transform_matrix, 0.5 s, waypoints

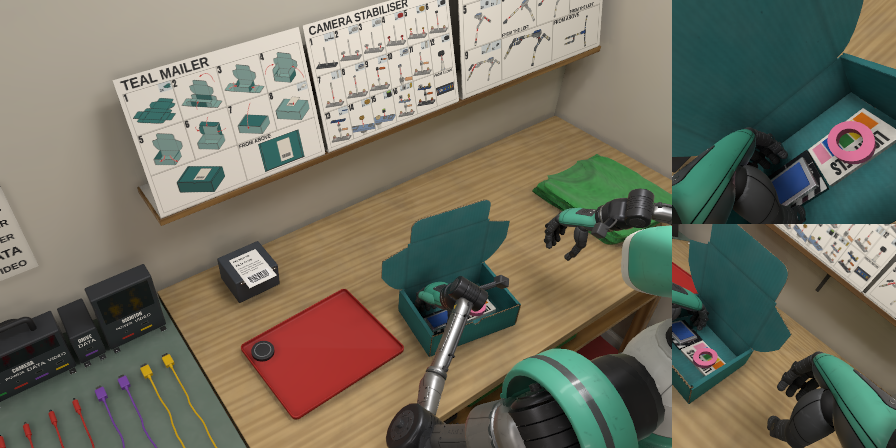R 476 -214 1017, 6 11 -99, 96 27 9, 33, tips 15 23 125, 21 71 126, 4 71 125, -13 72 122, -27 74 109. L 520 66 866, 0 0 -100, -100 1 0, 63, tips 15 -8 124, 21 -86 126, 4 -86 125, -13 -86 121, -28 -88 110. Base. Camera -273 661 2019, 69 -29 -66, -40 -92 -2
right matrix: -0.278 0.959 0.059 0.476 0.956 0.271 0.109 -0.214 0.089 0.086 -0.992 1.017; gripper: 0.033; thumb: 0.015 0.023 0.125; index: 0.021 0.071 0.126; middle: 0.004 0.071 0.125; ring: -0.013 0.072 0.122; little: -0.027 0.074 0.109
left matrix: -0.012 -1.000 0.004 0.520 -1.000 0.012 0.001 0.066 -0.001 -0.004 -1.000 0.866; gripper: 0.063; thumb: 0.015 -0.008 0.124; index: 0.021 -0.086 0.126; middle: 0.004 -0.086 0.125; ring: -0.013 -0.086 0.121; little: -0.028 -0.088 0.110
base: 0.000 0.000 0.000

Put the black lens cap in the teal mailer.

right matrix: -0.278 0.959 0.059 0.476 0.956 0.271 0.109 -0.214 0.089 0.087 -0.992 1.017; gripper: 0.034; index: 0.021 0.072 0.125
left matrix: 0.043 -0.999 0.003 0.515 -0.999 -0.043 0.002 0.108 -0.002 -0.004 -1.000 0.967; thumb: 0.015 -0.007 0.124; index: 0.021 -0.086 0.125; middle: 0.004 -0.087 0.125; little: -0.028 -0.090 0.108
